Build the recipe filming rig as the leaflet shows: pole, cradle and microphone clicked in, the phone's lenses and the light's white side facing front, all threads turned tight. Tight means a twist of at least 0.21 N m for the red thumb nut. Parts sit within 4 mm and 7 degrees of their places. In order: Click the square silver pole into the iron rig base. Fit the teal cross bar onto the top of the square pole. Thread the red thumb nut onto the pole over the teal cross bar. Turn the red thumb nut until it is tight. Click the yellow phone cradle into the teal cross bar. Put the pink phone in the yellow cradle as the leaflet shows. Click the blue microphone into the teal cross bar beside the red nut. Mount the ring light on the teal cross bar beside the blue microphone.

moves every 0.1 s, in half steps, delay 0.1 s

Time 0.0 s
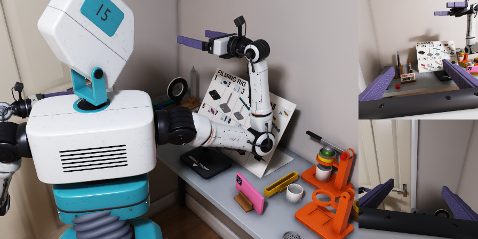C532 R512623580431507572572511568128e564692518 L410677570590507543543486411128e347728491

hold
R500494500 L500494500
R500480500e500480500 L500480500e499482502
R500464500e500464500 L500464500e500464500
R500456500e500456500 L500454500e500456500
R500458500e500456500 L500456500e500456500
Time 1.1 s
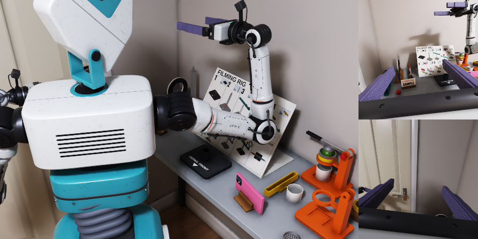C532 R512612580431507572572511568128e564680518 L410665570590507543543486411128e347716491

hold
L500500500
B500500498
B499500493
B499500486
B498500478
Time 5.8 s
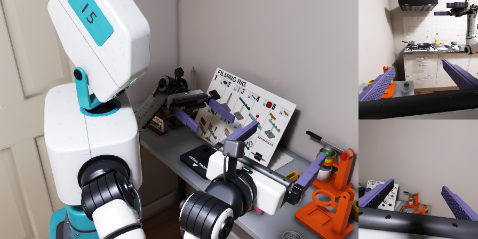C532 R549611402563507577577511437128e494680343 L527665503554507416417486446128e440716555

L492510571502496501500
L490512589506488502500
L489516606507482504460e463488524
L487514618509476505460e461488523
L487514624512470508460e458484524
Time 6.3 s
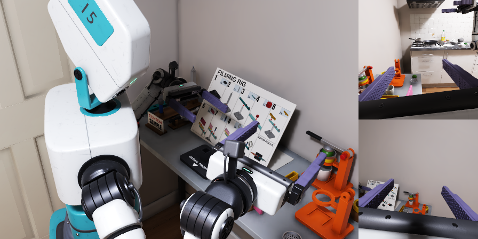C532 R549611402563507578577511437128e494680343 L524669528562511422423487437128e430713562

L488514628513464511500e458482526
L489514631513462511460
L488516633513460511460
L486516634513458513460
L486516634512456516477
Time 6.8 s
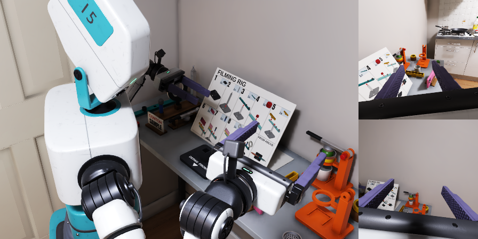C532 R549611402563507578577511437128e494680343 L520673563582526450450490414051e419708568

L485516636511456518500e477476524
L485516636509454518500
L483518635508454520500
L481518635508454521500
L481520637506454521500
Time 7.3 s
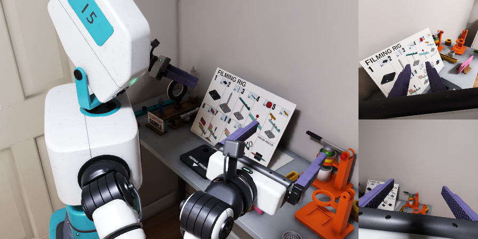C532 R549611402563507578577511437128e494680343 L516677600589544489491494401039e414700576

L480522634502454520500
L480522632500456519500
L480526632500458519500e507462530
L481528630500460519500
L483534629499462516500
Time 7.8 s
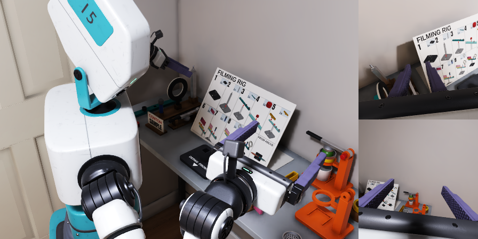C532 R549611402563507577577511437128e494680343 L510683636577560523531497405039e414689584

L486538626497464516500
L493544618496470513500
L501546606497474510500
L511550582498480508500
L521546559498486506500e540482513
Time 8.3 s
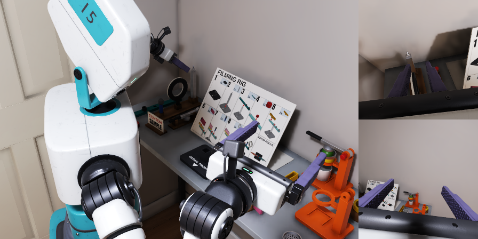C532 R549611402563507577577511437128e494680343 L508693665561569539555499416039e418678591

L524538537499492502500
L522528518
L513516506502500501500
hold
hold
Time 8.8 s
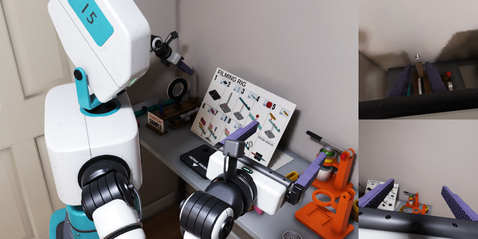C532 R549611402563507577577511437128e494680342 L513702675556571543560500420039e426675593

L503500499
hold
L502502501
L507510504
L515518511
L524530518
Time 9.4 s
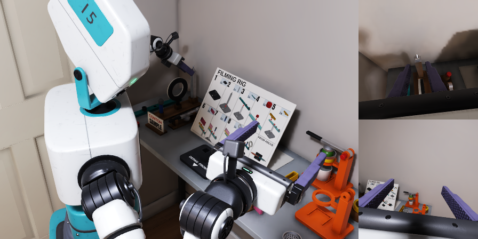C532 R549611402563507577577511437128e494680343 L514703676556571543560500420039e428676593

L528538524
L530538524
L527532521
L520526515
L515518511
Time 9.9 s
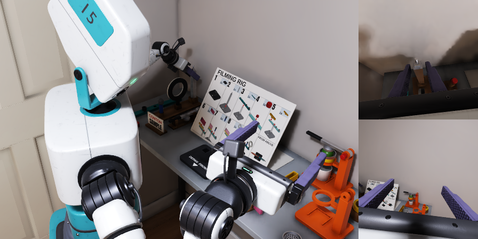C532 R549611402563507577577511437128e494680343 L521712681556571542560500420039e438676593

L508510507
hold
hold
L500500500500498500461
L500500500
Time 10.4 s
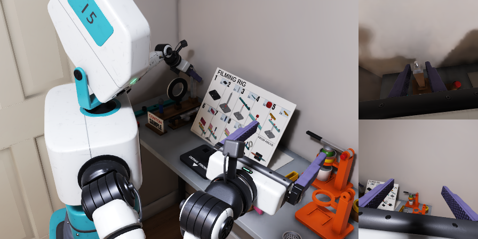C532 R549611402563507577577511437128e494680343 L523714682556571543560500420039e442675592

hold
hold
hold
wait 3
L500484500
L500466500
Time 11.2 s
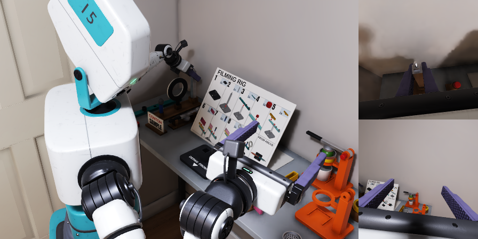C532 R549611402563507577577511437128e494680343 L523714682556571543561500421020e442675592

L500446500
L500434494501502498500
L504426480501502496500
L509422465505500491500e468506502
L507428452511500485500e449530494
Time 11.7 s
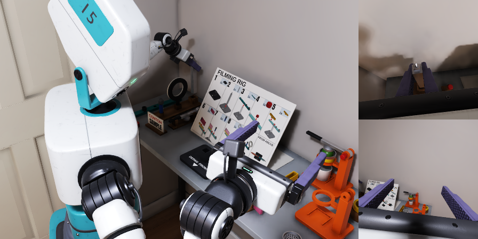C532 R549611402563507577577511437128e494680343 L523698680558569543560500420020e440671594

L504438442517500480500e433544487
L501442433518500476500e433548480
L497442417519502475500e439560468
L489442404516500478500e451562463
L481452397504500495500
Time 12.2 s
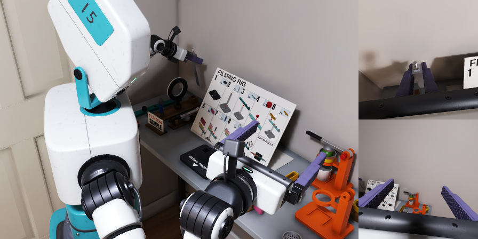C532 R549611402563507578577511437128e494680343 L524681661569549553560500420020e424683589

L479462390489500513500
L479472382479502527500
L479482376475502532500
L481488376479500525500
L488492376487500515500
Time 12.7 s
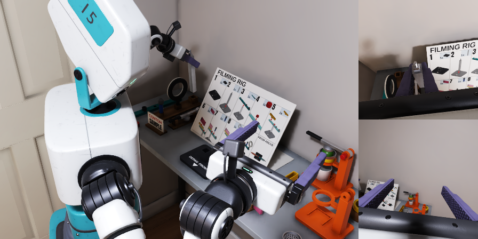C532 R549611402563507577577511437128e494680342 L517673626558568545561500421020e420675593

L497500375
L503506375
L510512377
L517520383497500501500
L522532387
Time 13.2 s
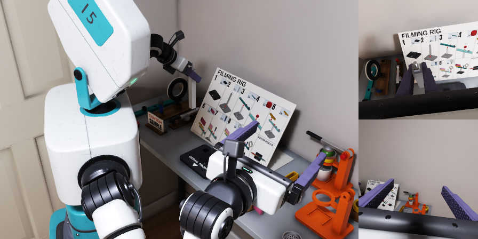C532 R549611402563507577577511437128e494680342 L518675593556570544561500421020e425667596

L530540388e596530489
L536548394e599528482
L535552406e581512482
L528556427e555504486
L521556448e532500492
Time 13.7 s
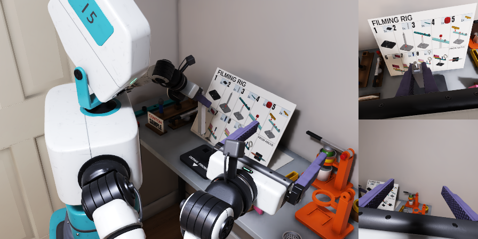C532 R549611402563507577577511437128e494680343 L526689567556570544561500421020e448673592

L513548473e511494499
L506536489e496488505
L501518498e492490506
L500504500
hold
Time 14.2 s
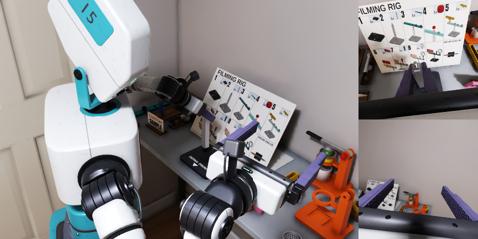C532 R549611402563507577577511437128e494680343 L528697563557570543561499421020e449671592

hold
L503506499502500501500
L504514499e504496499
L503516499e502490501
L500514500e497490501
L500518500
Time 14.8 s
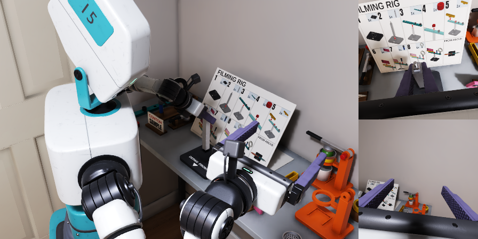C532 R549611402563507577577511437128e494680343 L529699563556570544561501421020e449671592

L500520500499500502500
L498522499
L498522499
L498522499
L500522500
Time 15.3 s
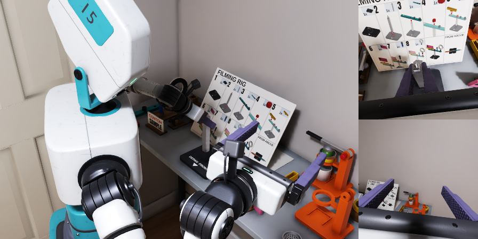C532 R549611402563507577577511437128e494680343 L529705563556571543561500421020e447672592

L500522500
L498522499
L498522499
L498522499
L499522502
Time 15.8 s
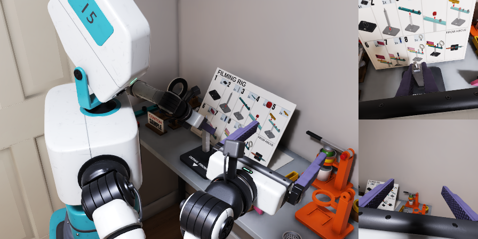C532 R549611402563507577577511437128e494680343 L529711563556571543561500421020e446673592

L500528500
L499530502
hold
hold
L497518501
L498506499501500503500
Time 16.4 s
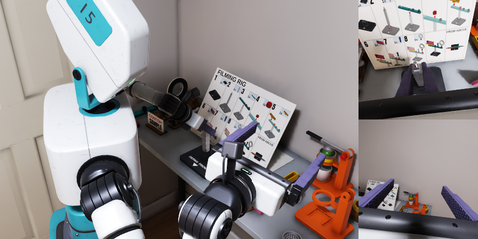C532 R548611401563507577577511437128e494680343 L529712563556570544561500421020e445674592

L498500499
L498496499
hold
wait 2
L498496499500500500522
hold
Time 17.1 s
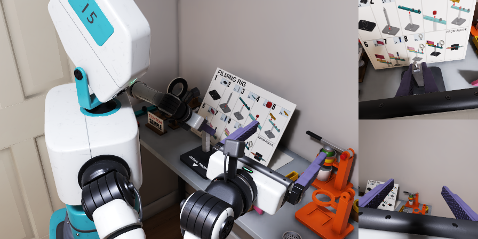C532 R549611402563507577577511437128e494680343 L529712563556570544561500421020e445674592

hold
L498498499
hold
hold
L495494496
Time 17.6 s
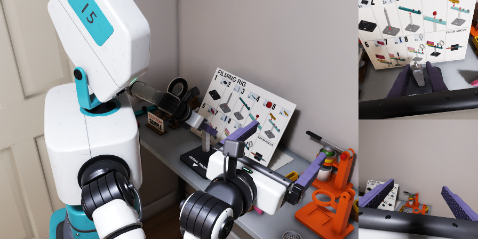C532 R549611402563507577577511437128e494680343 L529711563556570544561500421042e445674592

L487484489
L476472482
L470462476e520486498
L479460481e523478501
L494464492e520470504
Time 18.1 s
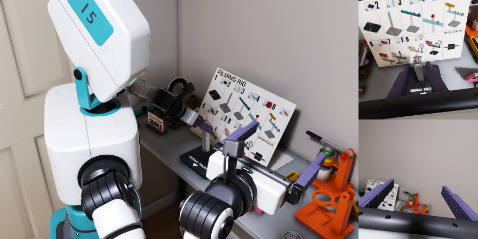C532 R549611402563507577577511437128e494680343 L524704558557570544561500421042e447672592

L515462513e510460509
L535450535e503454511
L543442554499500502504
L540440572500502500500
L522450583
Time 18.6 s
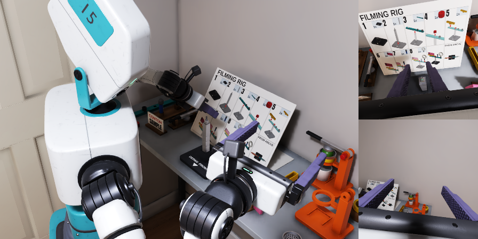C532 R549611402563507577577511437128e494680343 L532689569556571543561501421042e447660596

L498464592
L473480596503500499500
L448496601503502497500
L432510600
L421518594501502496500
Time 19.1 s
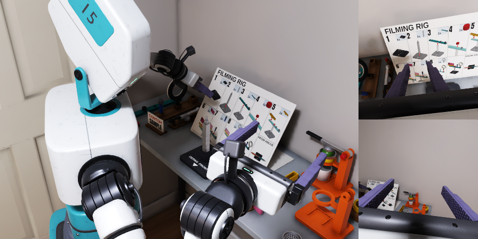C532 R549611402563507578577511437128e494680343 L525685593557569544560501420046e425651598

L417526589
L415530586e387432446
L415532586e410448446
L413534585499502502500e427456447
L413538585499502504500e450458454
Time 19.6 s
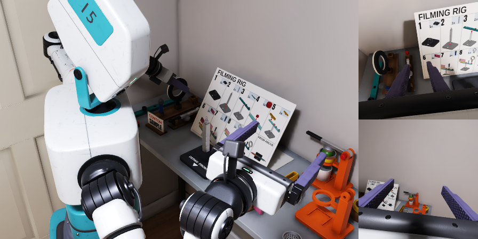C532 R549611402563507578577511437128e494680343 L499694619559569543559501419046e387630584

L416538584497502503500
L418542583497502503500
L422544586499500504500
L425546589499500504500e507500504
L428548592499500504500e494540511
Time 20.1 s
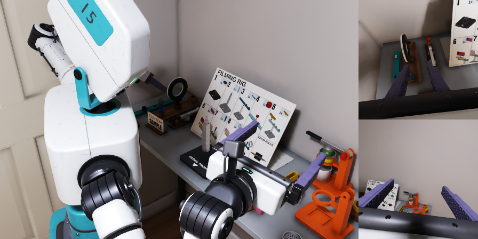C532 R549611402563507578577511437128e494680343 L479704641557571541558500419046e384622578

L439556590499502504500
L453566586
L470572572
L490574551499500502500
L501564530
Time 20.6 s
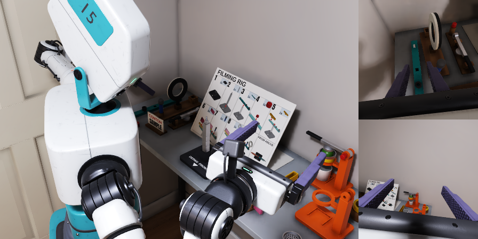C532 R549611402563507578577511437128e494680343 L466721663556573539557500418046e384639583

L506548515501500503500
L504530506
L503512503
hold
hold
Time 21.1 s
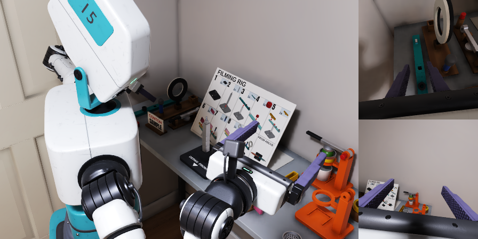C532 R549611402563507577577511437128e494680343 L467730666556573539557501418046e389645587

L501500498
hold
L500502500
L504514501
L508530502
L510544503
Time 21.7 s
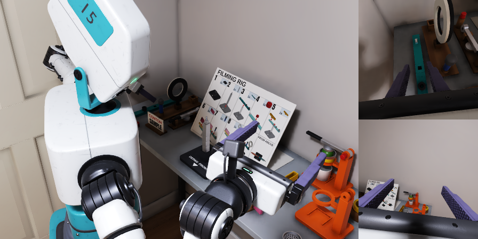C532 R549611402563507577577511437128e494680343 L468732666556573539557501418046e390645588

L510552508498500499500
L510544508
L507530504
L501516503
hold
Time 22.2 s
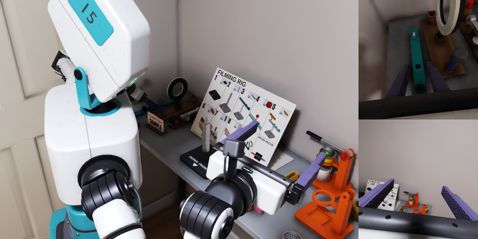C532 R549611402563507578577511437128e494680343 L470743667556573538557500418046e396651591

L500502500
L500502500500500500460
L500500500500500500460
L500498500500500500460
L498500499500500500467
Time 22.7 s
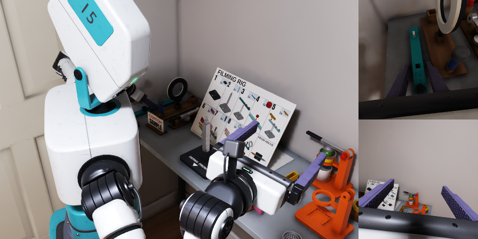C532 R549611402563507577577511437128e494680343 L471744667556573538557500418029e396652591

hold
hold
L500500500
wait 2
L500484500
L500462500
L502434501
L503410503e474470483
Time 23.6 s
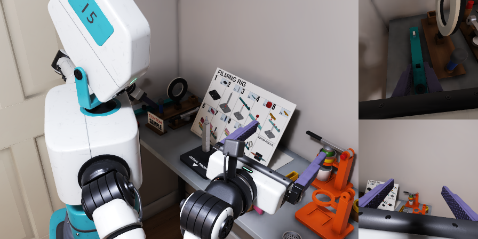C532 R549611402563507577577511437128e494680343 L470740667556574538557500418030e395650591

L508390509
L515378513
L525376514
L537378514
L552394502
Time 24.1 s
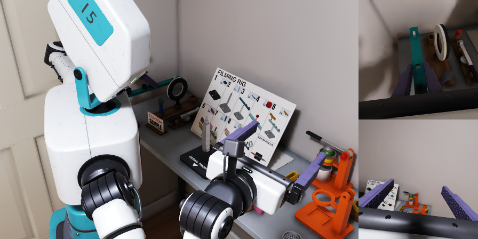C532 R549611402563507577577511437128e494680343 L473712670555574538557500418030e390641588

L564412483e513496506
L573428456e509500505
L578438435
L577452420
L571462412501500498500
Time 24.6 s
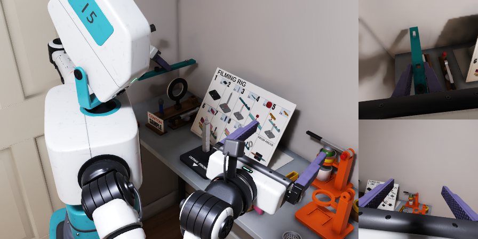C532 R549611402563507577577511437128e494680343 L490690662555574539557500418030e394639589

L556472417501496498500
L545480426498490499500
L543484419495476503500
L545484407492464506500
L543486398487452508500
